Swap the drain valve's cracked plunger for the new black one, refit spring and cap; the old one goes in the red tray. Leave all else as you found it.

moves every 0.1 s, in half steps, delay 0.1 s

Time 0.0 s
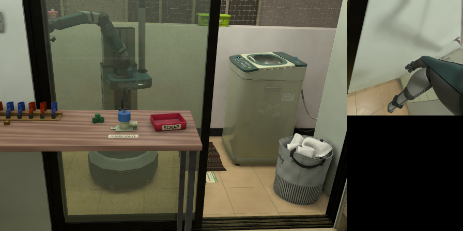C522 R300618722500600500425500434096t515488623i521606624m504606625e386559801

hold
Rm500498500
Ri498500500m500481499
Ri496500500m500456485
Ri495500500m501444462
Ri496500500m502456456
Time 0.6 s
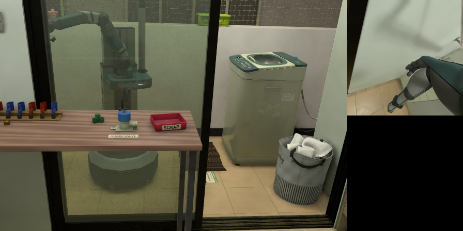C522 R300618722500600500425500434082t515488623i518606624m504564611e386559801

Rm502480467
Rm501495485
Rm501498493
Rt500501501i500498501m500500495
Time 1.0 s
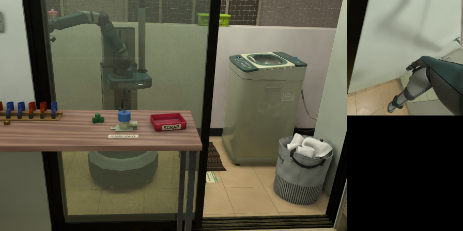C522 R300618722500600500425500434072t515488623i516605624m506544578e386559801

R509500501t500511501i500490501m500500496
R521500504500498500500t500512501i500486501
R544500508500496500500t500513501i499491500
R571498510500492500500t500509501i499495500
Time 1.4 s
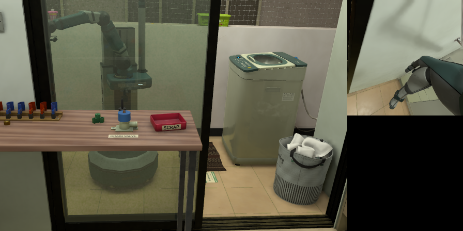C522 R303619722500600500426500433057t515496624i516593625m506544574e387558802

R590498513500490500500t500501501i500494501
R597500517500490500500t500512500i501480500m500500497
R601500515500488500500t500498499i501500500m500499500
R602500513501486497500t500496498i500505499m500500501
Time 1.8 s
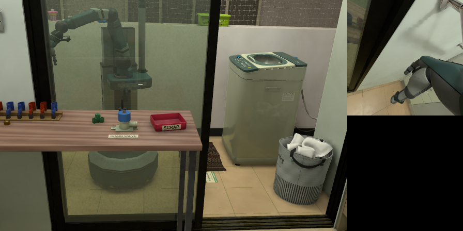C522 R325619726499600500432499427039t515508626i516580626m506544573e402551814

R603500510501486497500t500493498
R603500510501484497500t500498500i499500500
R605498509502482499500t500502499i500501500
R604500506500482500500t500502500
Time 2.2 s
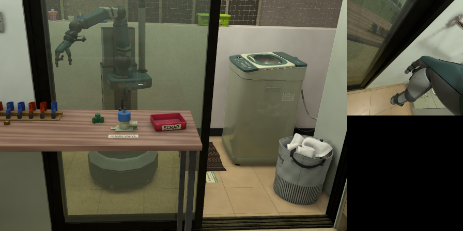C522 R344619729499600500440500420050t515501625i515589625m506544575e411550822

R605500503499480498500
R606500500501480497500
R606500500501478497500
R607500498501476497500
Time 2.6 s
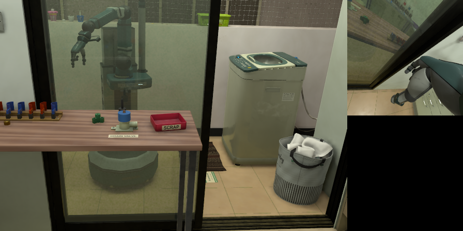C522 R366619730499600500452499412049t515503625i515590625m506544575e418550833

R608500495502474499500
R608500495500472500500
R609500492499472498500
R610500490501472497500
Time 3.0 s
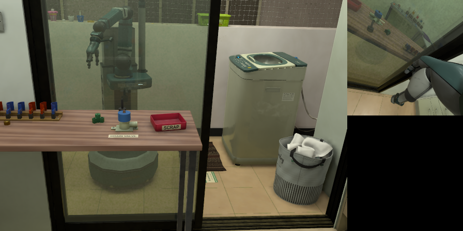C522 R388619730499600500471499404049t515503625i515590625m506544575e420551841

R609500486501470497500
R609500486499470498500
R607498491499472498500
R600498492499474498500
